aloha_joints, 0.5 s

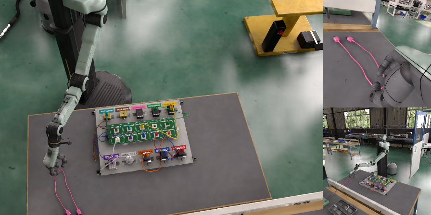R joints 82 52 50 7 -60 23, 262 -815 832, 37 -6 -93, -16 -99 0, 7, tips 22 37 129, 24 75 131, 8 53 90, -13 48 80. Torso joints 513. Base. Camera 902 -1220 2754, -13 47 -87, 92 39 8
[1.426, 0.900, 0.872, 0.123, -1.041, 0.410, 0.06, 0.022, 0.037, 0.129, 0.024, 0.075, 0.131, 0.008, 0.053, 0.090, -0.013, 0.048, 0.080, 0.513, 0.000, 0.000, 0.000]

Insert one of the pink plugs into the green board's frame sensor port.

[1.361, 0.891, 0.836, -0.103, -0.994, 0.746, 0.06, 0.022, 0.037, 0.129, 0.024, 0.075, 0.131, 0.008, 0.053, 0.090, -0.014, 0.049, 0.080, 0.513, 0.000, 0.000, 0.000]
